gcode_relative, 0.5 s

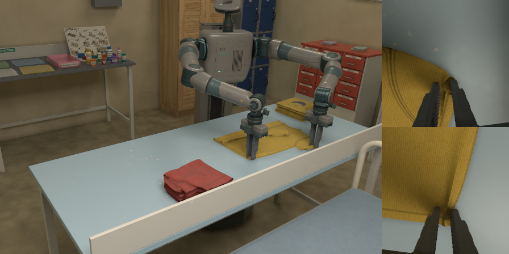R 740 -121 14, 0 0 -100, 94 34 0, 19. L 700 240 14, 0 0 -100, 94 34 0, 20. Base. Camera 2082 -823 779, -88 27 -39, 28 96 3

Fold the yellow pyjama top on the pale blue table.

T1 G91 G1 X-4.3 Y-0.9 Z0.0 A0.0 B0.0 C-0.2 S10.5
T2 G91 G1 X-3.8 Y-1.7 Z0.0 A-0.2 B-0.1 C0.0 S10.9
